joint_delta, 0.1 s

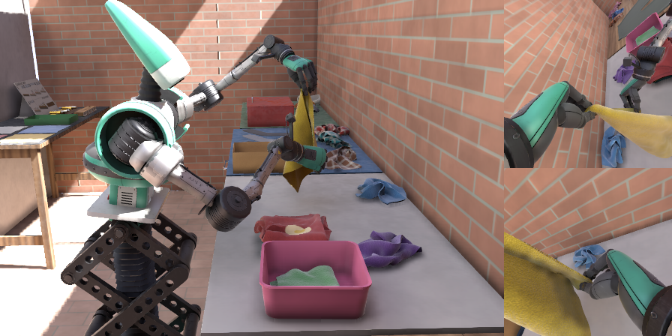R joints 57 6 -58 92 17 -51 107, 564 208 174, 13 88 -45, 98 -19 -8, 0, tips 16 35 125, 22 49 125, 7 49 126, -12 47 121, -28 49 109. L joints 103 68 -59 94 113 -73 -39, 536 270 397, 37 -10 -92, -40 88 -26, 0, tips 16 -42 124, 22 -53 126, 3 -48 124, -12 -47 122, -28 -49 110. Torso joints 223. Base. Camera 349 -1437 600, 0 96 -27, 100 0 -2

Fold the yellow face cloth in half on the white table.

R539518494510554464456500t504541479i496478489m498488493r500500500l500500500 L495502507478521494480500t504463479i496526488m502508495r500500500l500500500 B500500500
